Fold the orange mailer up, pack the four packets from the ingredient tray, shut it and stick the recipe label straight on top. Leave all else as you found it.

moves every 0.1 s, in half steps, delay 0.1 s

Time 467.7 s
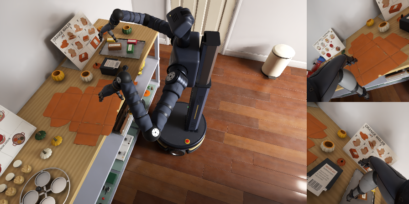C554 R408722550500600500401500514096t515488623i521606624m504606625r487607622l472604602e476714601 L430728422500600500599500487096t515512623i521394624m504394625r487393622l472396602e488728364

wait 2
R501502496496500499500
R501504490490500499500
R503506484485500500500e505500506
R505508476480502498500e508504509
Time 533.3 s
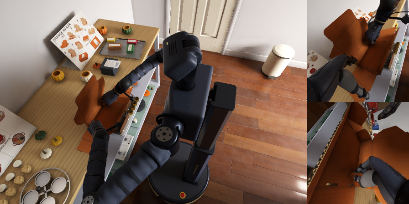C554 R412769441459585534434499425000t515541623i521554626m504551623r487549621l473548609e504717498 L417746374493599516561517423096t515512623i521395624m504393626r488393622l472399604e443681272

L518514447511456503500
L517524451512460508500
L517542457514462515500
L520556462515464521500
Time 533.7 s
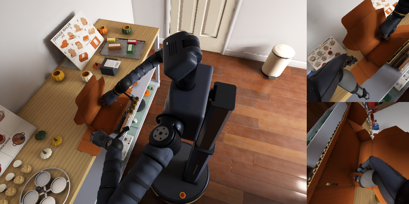C554 R412769441459585534434499425000t515541623i521554626m504551623r487549621l473548609e504717498 L422750362482596521581527449096t515512623i521395624m504393626r488393622l472398604e454687263

L519570464515466525500
L516584467516466530500e506572523
L511594470517468532500e502584536
L505596476515476532500e505586539
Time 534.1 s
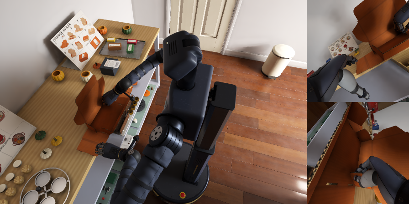C554 R412769441459585534434499425000t515541623i521554626m504551623r487549621l473548609e504717498 L426766354456587524584549476096t515512623i521395624m504393626r488393622l472398604e459699263

L497594482514486529500e507578540
L489594488513494525500e508572542
L490582493509498519500e507558538
L493544496503498509500
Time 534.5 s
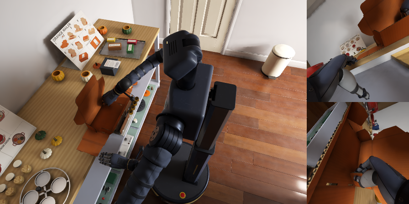C554 R412769441459585534434499425000t515541623i521554626m504551623r487549621l473548609e504716498 L425786350437572528573568490096t515512623i521395624m504393626r488393622l472398604e460717272

hold
hold
hold
hold
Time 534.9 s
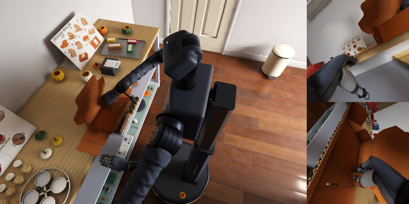C554 R412769441459585534434499425000t515541623i521554626m504551623r487549621l473548609e504716498 L424789349435570528571570491096t515512623i521395624m504393626r488393622l472398604e461721274

L495502503500500500500
hold
L495502503
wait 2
Ll500498499
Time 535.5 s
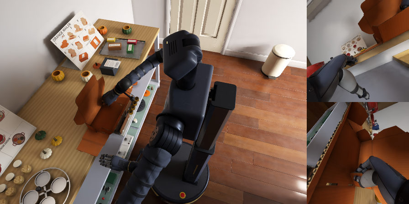C554 R412769441459585534434499425000t515541623i521554626m504551623r487549621l473548609e504716498 L424789349434570528571570492096t515512623i521395624m504393626r488393622l472398603e461721275

L495504503
L489512503502500501500l500498499
L477514506501500502500
L468510509
L467502511
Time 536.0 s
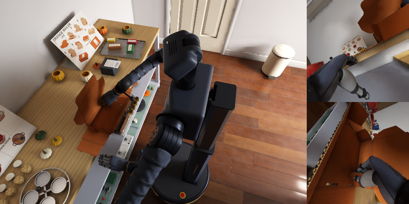C554 R412769441459585534434499425000t515541623i521554626m504551623r487549621l473548609e504716498 L422790350434569529570571492096t515512623i521395624m504393626r488393622l472396602e460722276

L478494510501500498500
L488482507502502494500
L495464503503506490500
L498452501504508487500
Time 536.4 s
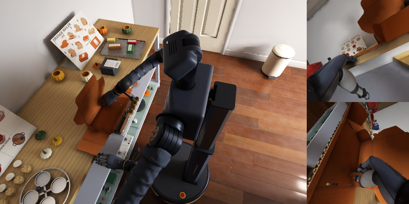C554 R412769441459585534434499425000t515541623i521554626m504551623r487549621l473548609e504716498 L417788352436570530572569492096t515512623i521395624m504394626r488393622l472396602e459720276

L496444505505510485500e494444465
L491440510506512481500m501499499e493438467
L484436518507514475500i500498500
L483432528510514474500
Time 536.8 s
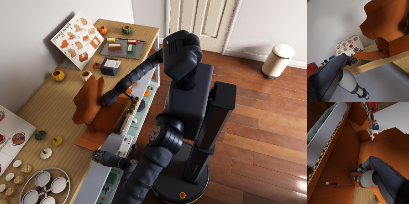C554 R412769441459585534434499425000t515541623i521553626m504551623r487549621l473548609e504716498 L417775353449577538580559489096t515512623i521397625m504394625r488393622l472396602e458709268

L487436538511514478500i501496499
R503524505 L492444548511512484500
R501508502 L497452558510510488500
R497494503 L501462561509510492500i502498499
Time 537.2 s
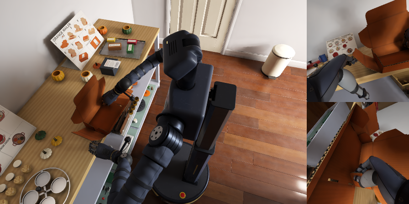C554 R413769441460585534434499425000t515541623i521554626m504551623r487549621l473548609e504716498 L416761362464580549587548485096t515512623i520394624m505394625r488393622l472396602e458699264

R496494501 L504476556508506494500e474510525
L508490544506502495500e473514527
L509498538503498497500e476520530
L508500536502494494500
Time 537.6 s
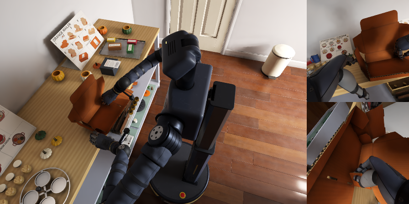C554 R412768442461586534434500425000t516541623i522554626m504552624r487549621l473548609e503715499 L417757373469578554588545485096t515512623i521396625m505394625r488393622l472396602e453701268

R501500498t505539477i497474487 L509502534502490494500
R502506499 L510502530502486494500i502495498
R504522501 L511504526500482492500
R504530501 L509504519500484492500i501495498
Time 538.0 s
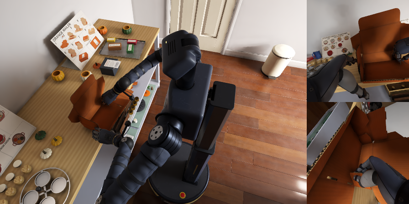C554 R412768441461586534434500425000t516542623i521554627m504552624r487549621l473548609e503715499 L419757381468579553591541494096t515512623i522395625m505394625r488393622l472396602e448707276

R503526505 L503504509499492496500
R503526505
L497504503
hold
Li501499500
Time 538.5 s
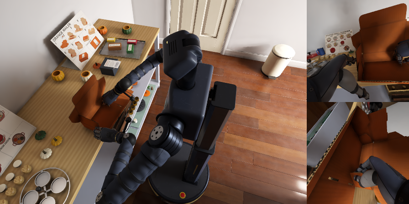C554 R412769441459585534434499425000t515542623i521554627m504552623r488548621l473548609e504716498 L420757382467580551592538500096t515512623i521392623m505394625r488393622l472396602e446710280

Li501500500
hold
Li501502501
hold
Li501503501
Li501503501
L488502498500508500500t500486501i500510502m499509500r500508500l500506503
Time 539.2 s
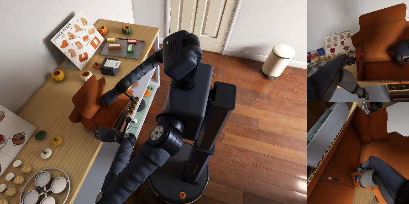C554 R412769441459585534434499425000t515542623i521554627m504552623r488548621l473548609e504717498 L420757382467580551592538499096t515512623i521392623m505394625r488393622l472396602e446710280

L472502488500520500500t500483501i500518502m499513500r500512500l500509505
L469504486499518502500t500485501i500517502m500513501r500510499
L478502497t500488500i500514500m500513500r500511499l500506503
L486502506499498502500t500494500i500511500m500512500r500511500l501509503
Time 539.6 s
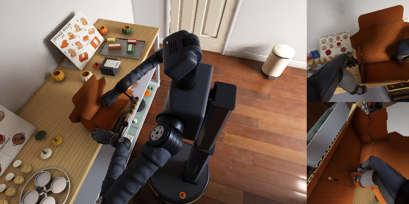C554 R412769441459585534434499425000t515542623i521554627m504552623r488548621l473548609e504717498 L416757380471579554591539490072t515495624i521409625m504408625r488405622l472404607e448705275

L486502511501494504500t500495500i500505500m500505500r500506500l501510502
L486502511501494504500t500499500i500501500r500506500l500509501e489506516
L488504511499494504500t500494500i501502500m500499500r500506500
L486502512499494504500t500489499i501504500m500502499
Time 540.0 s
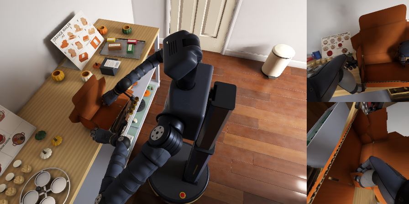C554 R412769441459585534434499425000t515542623i521554627m504552623r488548621l473548609e504717498 L414757381468578553591542493060t515490624i520416625m504415625r488414621l473415609e447707277

L486502512501496504500t501486499i501506500
L485502514501496504500m500502500
L485502514t500492499i501505500m500505500r500505500l500506500
L487502517499498502500t500497500m500505500r500506500l500507500
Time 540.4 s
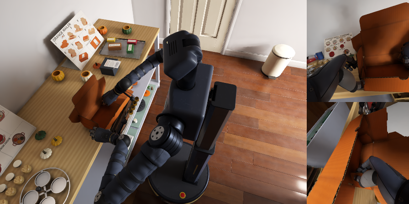C554 R412769441459585534434499425000t515542623i521554627m504552623r488548621l473548609e504717498 L411757383462577552589545498045t516479624i520421625m504418625r488420622l472417609e445709280

L488502519499498504500t499499500r500506500
L485502516498498506500m500503500r500504500l500504500
L487502517496500505500t500501500r500503500
L490502518494502507500
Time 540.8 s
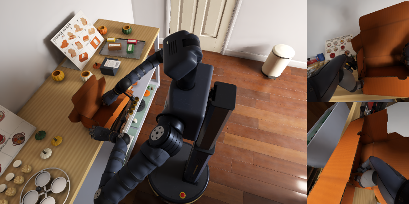C554 R412769441459585534434499425000t515542623i521554627m504552623r488548621l473548609e504717498 L409757385459576550588548499040t514479624i520424625m504423625r488427622l472425609e444710283

L497500518489506507500t501501500
L501500517488512505500m500499501
L502498520489518503500i502500501
L499498523484524499500
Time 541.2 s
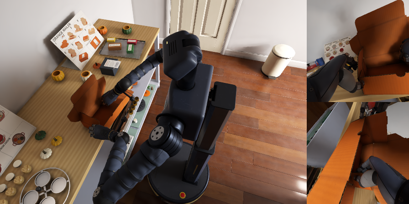C554 R412769441460585534434499425000t515542623i521555627m504552623r488548621l473548609e504716498 L408757386458578546585551491042t514481624i518423625m504423625r488428622l472426609e443710285

L500500527475528493500t501500501e475460507
L502500530469528491500
L502504530467530492500i503503500
L502506528464528493500t501499500
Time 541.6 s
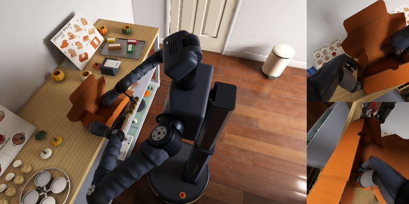C554 R412769441459585534434499425000t515542623i521555627m504552623r488548621l473548609e504716498 L408756388468587537583544467047t514483625i518419626m504423626r488428622l472426609e439703285

L500508521462524493500
L501510517462524493500
L502512515462524495500e466454542
L500514513470518497500
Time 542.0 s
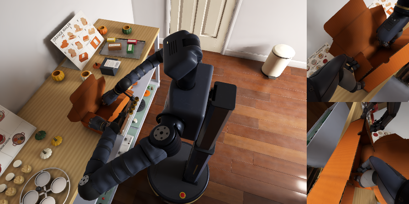C554 R412769442459585534434499425000t515542623i521555627m504552623r488548621l473548609e504716498 L409756391476595517577530443047t515483625i521421626m503422625r488428622l472426609e432695291

L500512506484508497500
L499512502
R502526501
hold
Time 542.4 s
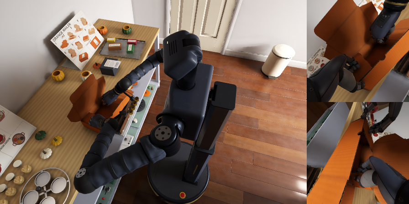C554 R412769442459585534434499425000t515542623i521555627m504552623r488548621l473548609e504717498 L409756392476597509573524436046t515483625i521423626m503422625r488428622l472426609e429690295

L499510502495508494500
L501506502490520491500
L501502504484524483500
L497498503476518476500t500505500i500496500m501497500r500490500l500490500
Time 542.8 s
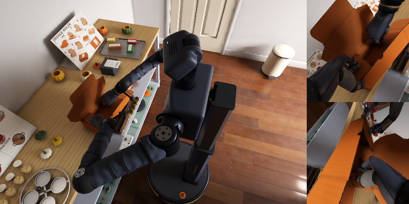C554 R412769442459585534434499425000t515542623i521555627m504552623r488548621l473548609e504717498 L410756392480598507568519429045t515482625i521423626m503422625r488428622l472426609e429687295

L493498504470516474500
L488498505470520476500t500503500i500498500m500499500r500494500l500494500
Re501506496 L480500504474526482500t500502500i500497500m500497501r500497500l501498500e487442544
R503526503500500494500 L465502506481534488500t500502500
